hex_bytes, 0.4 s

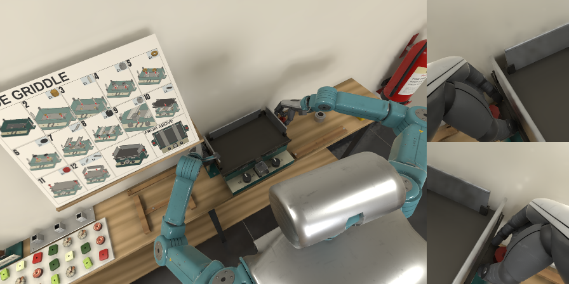R 186 812 626, -38 91 -19, -46 0 89, 19, tips 14 22 125, 16 69 125, 6 44 74. L -116 811 472, 38 91 19, 45 0 -89, 18, tips 16 -24 125, 15 -71 125, 6 -44 74. Base. Camera 912, -10 83 55, 99 12 0

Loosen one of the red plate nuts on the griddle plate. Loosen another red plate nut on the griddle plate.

71685A797800800800E328008008007F682D80680080080071885F790800800800C997F58317FF800800800800800800800800800
